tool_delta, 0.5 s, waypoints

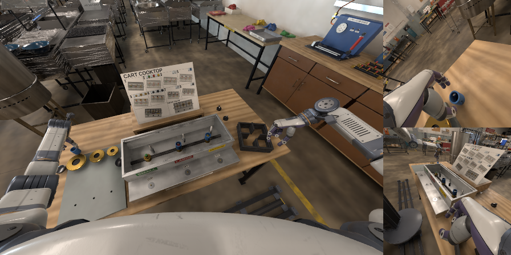R 389 512 317, -23 87 -44, -89 0 46, 17, tips 15 24 124, 15 70 125, 6 43 74, -10 40 66, -21 39 59. L -709 655 368, 0 100 0, 100 0 9, 54, tips 15 -12 124, 24 -81 126, 7 -82 125, -10 -41 66, -21 -39 60. Base. Head 0 52. Camera 1524, 0 79 62, 100 0 0

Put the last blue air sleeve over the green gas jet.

R500500500500500500499t500500500i500499500m500500500r500500500l500500500 L502501529500501499491t500495500i500505500m500505500r500500500l500500500 B500500500
